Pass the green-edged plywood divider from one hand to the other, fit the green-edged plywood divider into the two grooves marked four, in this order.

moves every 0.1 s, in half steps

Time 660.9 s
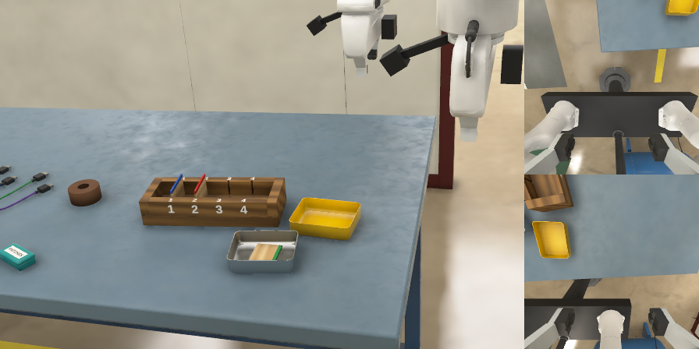C528 R542610556500600500532500595080e653531517 L560591441500600500533500595080e611533332

L500500500500500500477
L494504504500504500500
L486512510500508500500
L472526522500516500500
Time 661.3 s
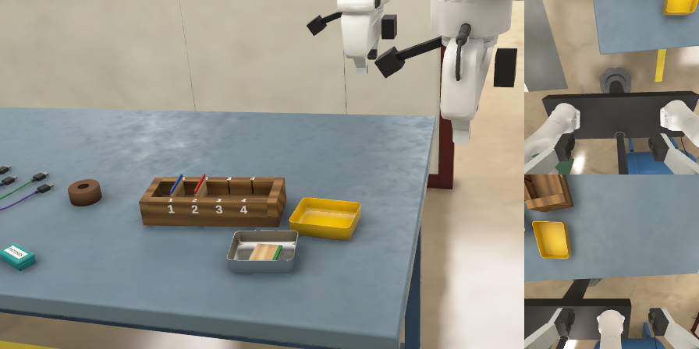C528 R543610556500600500533500595080e653531517 L557592442500600500537500593070e610533333

L456542532500528500500
L444552540500534500500
L438554544500536500500
L438554544502538500500
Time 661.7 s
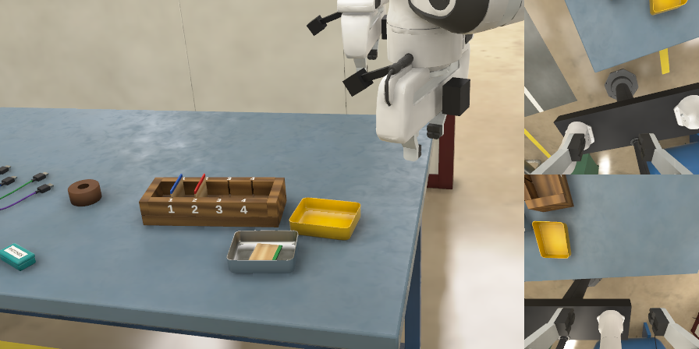C528 R543610556500600500533500595080e653531517 L546603451501600499560500580057e601531345

L438556544502538502500
L438556544502536502500
L438554546502536502500
L436554546500536500500
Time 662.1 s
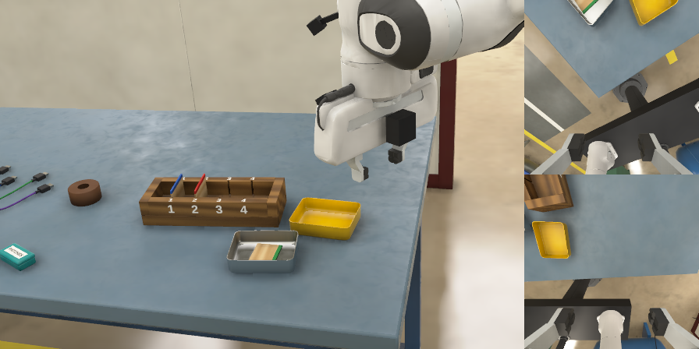C528 R543610556500600500533500595080e653531517 L532615461500600499580500560057e591533359

L438554544500538500500
L438556546502538502500
L438556544502536502500
L438556544502536502500
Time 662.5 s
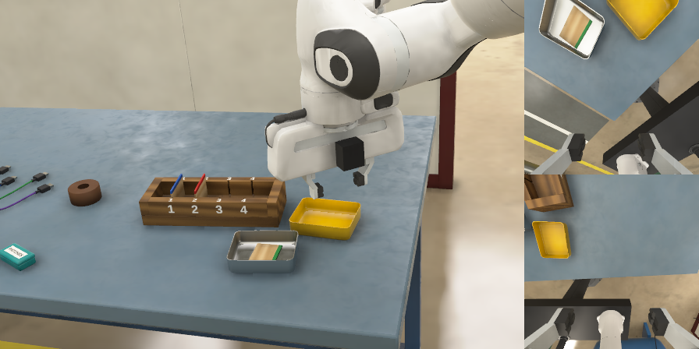C528 R542610556500600500533500595080e653531517 L519628471500600499594500534057e581538373

L438554546502538500500
L436554546502538500500
L436556546502536502500
L438556544502536502500
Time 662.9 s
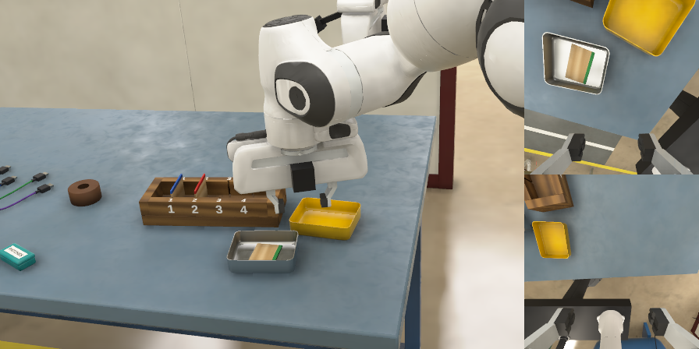C528 R543610556500600500533500595080e653531517 L505640481500600499600500506057e570548386

L438554544502538502500
L440554544502536500500
L442552542502534500500
L452542534502528502500
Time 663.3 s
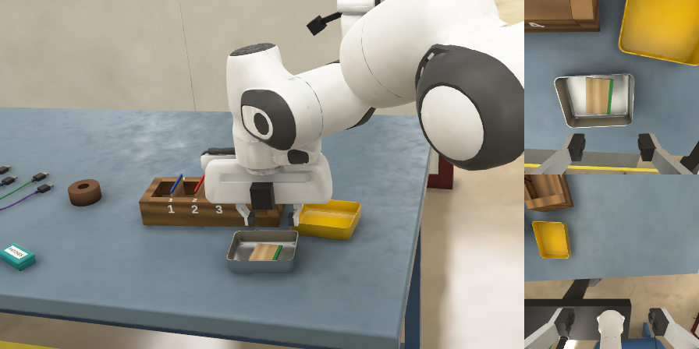C528 R542610556500600500533500595080e653531517 L493651490501600499598499478057e559562395

L466528524502518502500
L482512514502510502500
hold
L500500502
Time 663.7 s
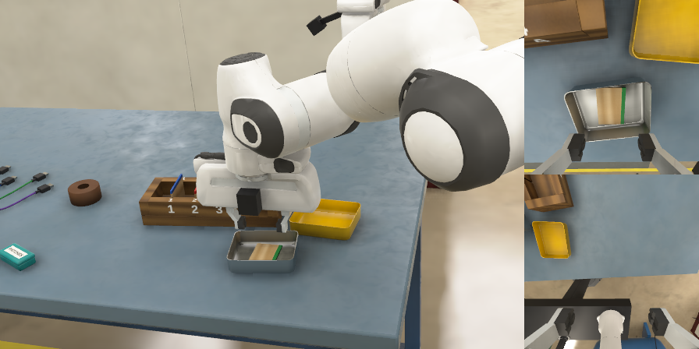C528 R543610556500600500533500595080e653531517 L489654493500600500596500472057e556568398

L500500500
hold
L500506500
L500514502
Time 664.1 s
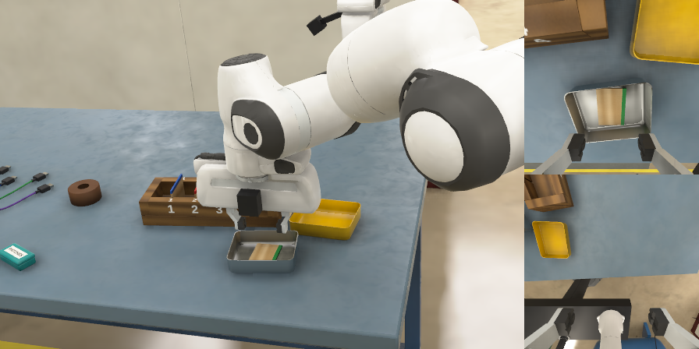C528 R543610556500600500533500595080e653531517 L489655493500600500596500472057e556568398

L500530502
L500542502
L500546500
L500542500
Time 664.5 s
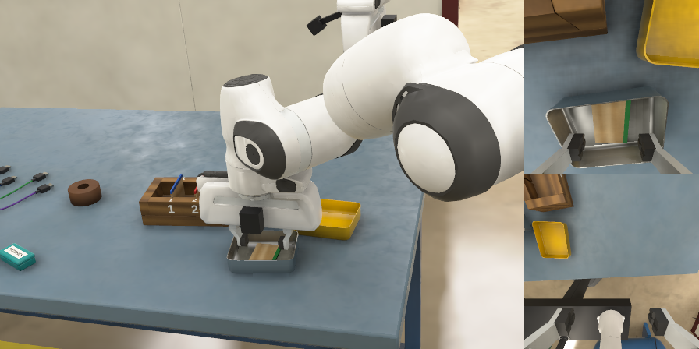C528 R542610556500600500533500595080e653531517 L489663493500600500596500472057e554572400

L500532500500500500500
L500522500
L500512500
hold
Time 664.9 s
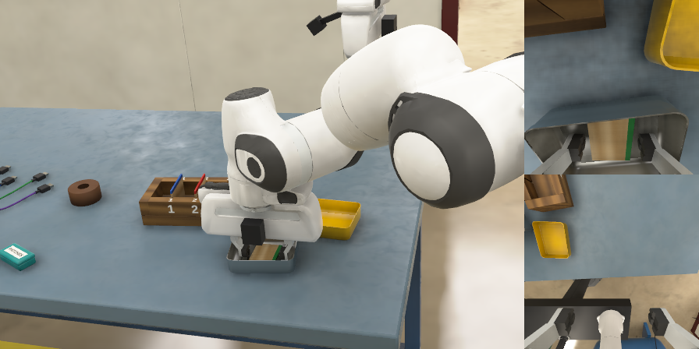C528 R542610556500600500533500595080e653531517 L489668493500600500596500472057e554574401

hold
L500500500500500500460
L500500500500500500460
L500500500500500500460
hold
L500500500500500500460
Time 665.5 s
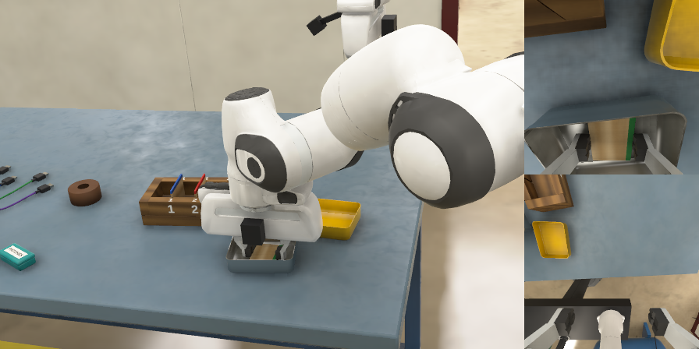C528 R542610556500600500533500595080e653531517 L489668493500600500596500472044e554574401

L500500500500500500490
R500500498 L500498500500500500490
R496498490500498504500 L500490500500500500490
R492498478500494508500 L500478500
R484494458500488514500 L500458500500496496500
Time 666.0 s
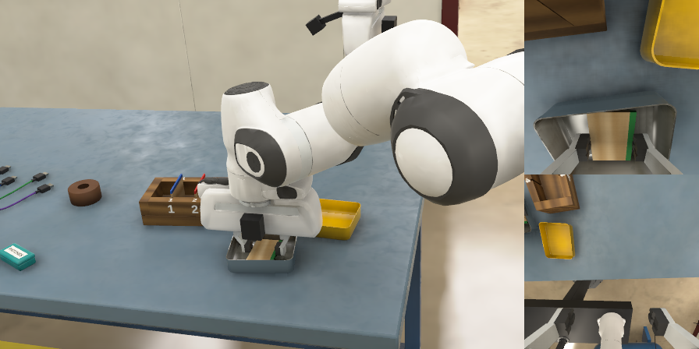C528 R541609553496600500530501596080e654531516 L489664493500600500596500472044e554573400

R478494442498484520500 L500442500500492488500
R476490432498480524500 L502430500502488480500
R474492428498480526500 L506428498504484474500
R472490426498480526500 L510438494502480472500
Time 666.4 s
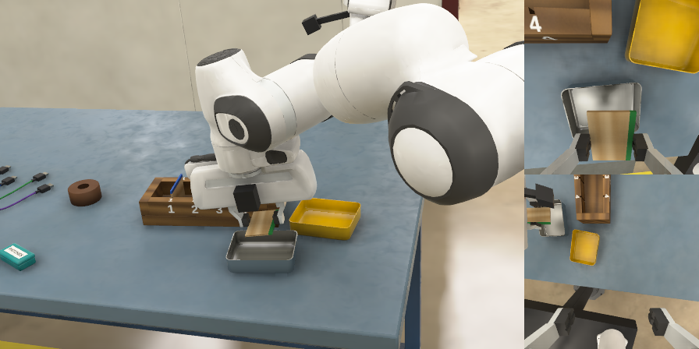C528 R535608538479598497515507599080e660531514 L490649493515599503597486483044e553571398

R472490424498480526500 L516450492502478470500
R472490424498478526500 L518458492502480468500
R472490424498478526500 L516460490502480468500
R472490426498480528500 L516460492502478468500
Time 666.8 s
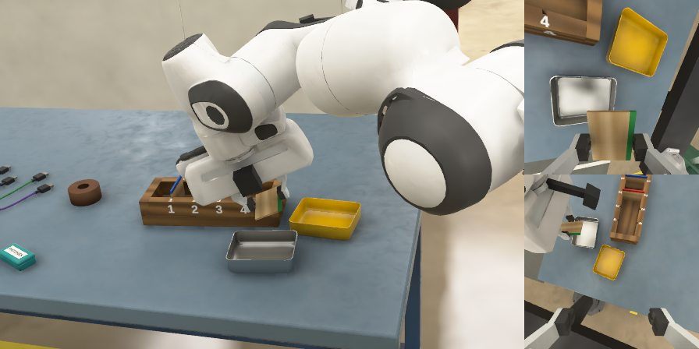C528 R529605522461592491497509600080e663531513 L494640491536593508593464498044e550570395

R474490426498480528500 L518460492504478468500
R474492424498480526500 L518460492504480470500
R472492424496480526500 L516460490502480470500
R472492426496478526500 L516460490502480468500
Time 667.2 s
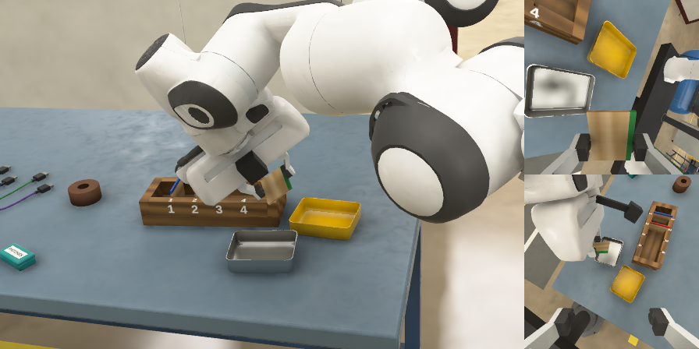C528 R523603505446582482480508598080e662531514 L498631489554583517582444511044e547569391

R472492430498478526500 L516458492504478468500
R470502438498480526500 L516460492504478468500
R466510450498480526500 L518460492504480470500
R466518468498482524500 L514464492502482472500
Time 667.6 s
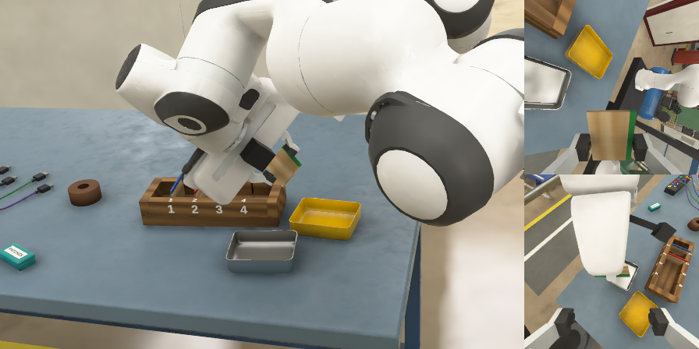C528 R516604493435570472463503593080e655531516 L502622487567568528565427521044e546566386

R472522480498486520500 L512466492502484476500e504484484
R478520488498490514500 L510476494502486480500
R486514492500492510500 L508482498502490486500
R492508496 L502492498
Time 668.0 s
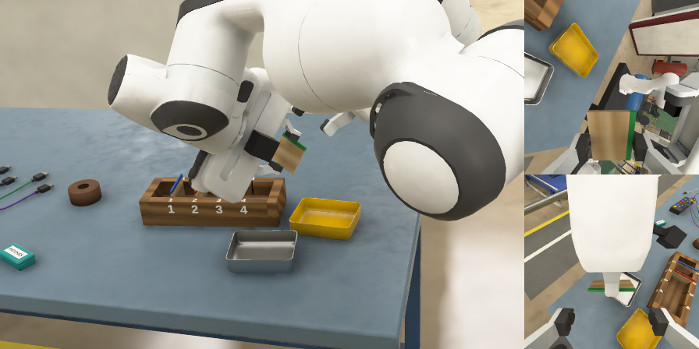C528 R512607490430563466456500590080e646532515 L503617486573559535553419526044e546563383

hold
hold
hold
R492506496
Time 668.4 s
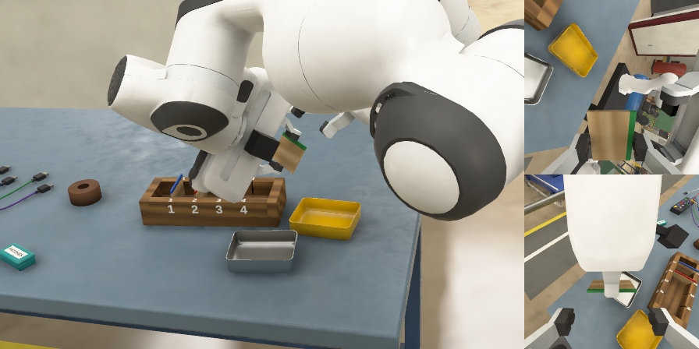C528 R512608490430563466456500590080e646532514 L503617486573559535553419526044e546563383

R484514492 L500500500
R474524488
R472526486
R476522488
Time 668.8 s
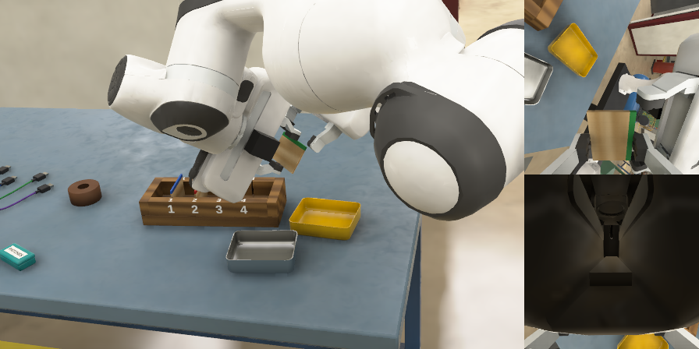C528 R506613488430563466456500590080e639533511 L503617486573559535553419526044e546563383

R484514492
hold
hold
hold
hold
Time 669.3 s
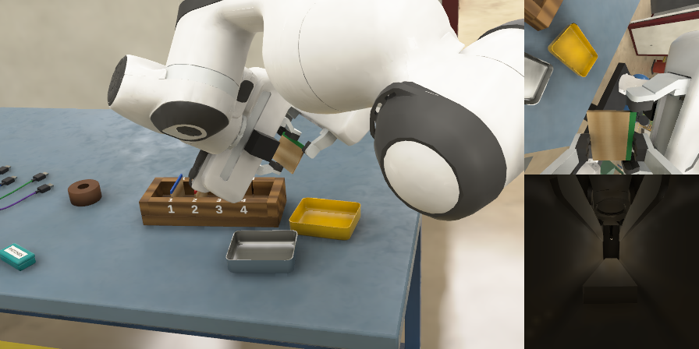C528 R505614487430563466456500590080e636534509 L503617486573559535553419526044e546563383

R500502500500498500460
R500500500500498500460
R500500500500500500460
hold
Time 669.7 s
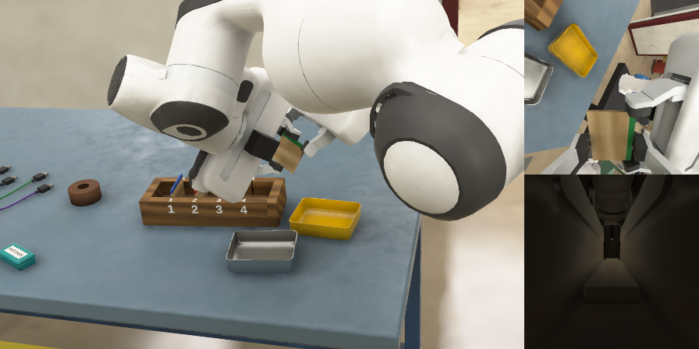C528 R505614487431563466456500590070e636534509 L503617486573559535553419526044e546563383

R500500500500500500490
R500500500500500500490
R500500500500500500490
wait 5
L500500500500500500513
hold
hold
hold
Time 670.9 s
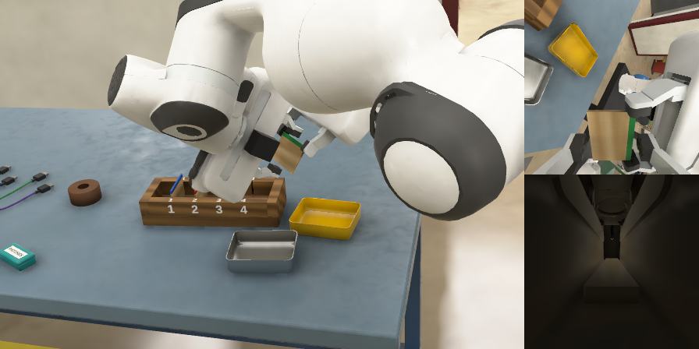C528 R505614487431563466456500590069e637534509 L503617486573559535553419526057e546563383

hold
hold
L496498498
R502502502 L492492496
R504506508500502498500 L482484484
